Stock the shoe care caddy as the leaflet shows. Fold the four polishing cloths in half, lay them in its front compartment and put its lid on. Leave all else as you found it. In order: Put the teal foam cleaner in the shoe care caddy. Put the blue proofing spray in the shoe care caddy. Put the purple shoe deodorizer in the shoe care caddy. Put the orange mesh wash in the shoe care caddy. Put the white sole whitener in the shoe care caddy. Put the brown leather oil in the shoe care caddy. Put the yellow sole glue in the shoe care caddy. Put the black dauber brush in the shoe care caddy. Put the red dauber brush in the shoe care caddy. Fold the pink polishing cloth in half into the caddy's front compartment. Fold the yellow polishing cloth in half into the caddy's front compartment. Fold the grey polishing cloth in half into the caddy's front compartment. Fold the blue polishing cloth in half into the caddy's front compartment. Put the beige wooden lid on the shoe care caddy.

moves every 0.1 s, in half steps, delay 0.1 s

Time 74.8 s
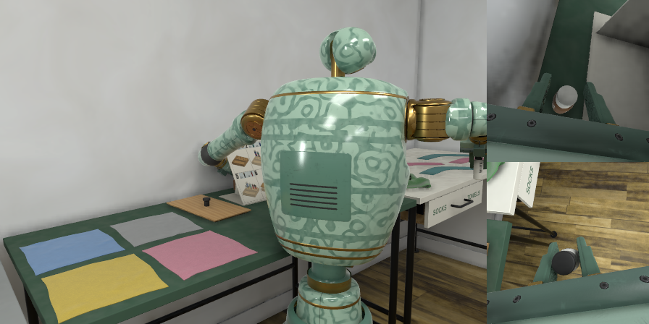C510 R700573584530584546584499446027e694522487 L491603710561564546560500420049e467557613

L500498497500500500495
hold
L500498500500500500495
hold
L500500500500500500495
hold
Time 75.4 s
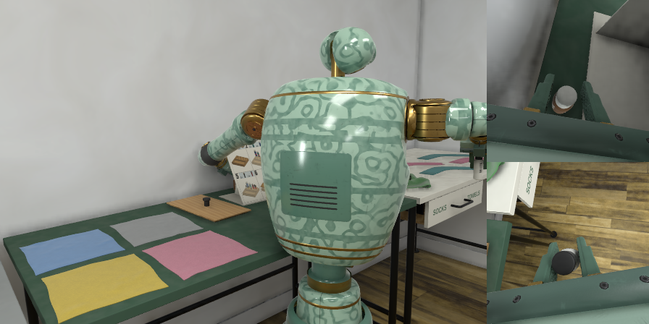C510 R700573584530584546584499446027e694522487 L492603710561565546560500420041e467557613

L499498499500500500495
hold
L500498500500500500495
hold
L500500500500500500495
